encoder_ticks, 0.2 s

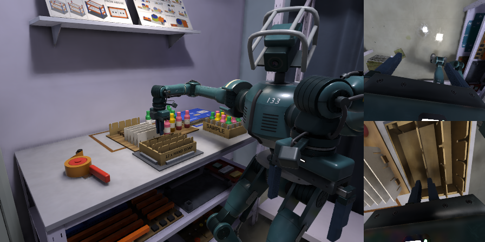R joints 94 82 -89 113 -88 95 17, 378 -399 121, -1 -2 -100, -25 97 -1, 17. L joints -24 122 28 95 119 -88 19, 426 406 239, 0 0 -100, 0 -100 0, 110. Torso joints 324. Base. Camera 774 610 512, -44 -85 -29, -89 46 0
3120,2980,1036,3332,1046,3133,2239,17,1774,3436,2368,3131,3400,1050,2265,110,324,0,0,2048

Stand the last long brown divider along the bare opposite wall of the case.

3130,2987,1054,3275,1016,3167,2165,17,1774,3436,2368,3131,3400,1050,2265,110,324,0,0,2048
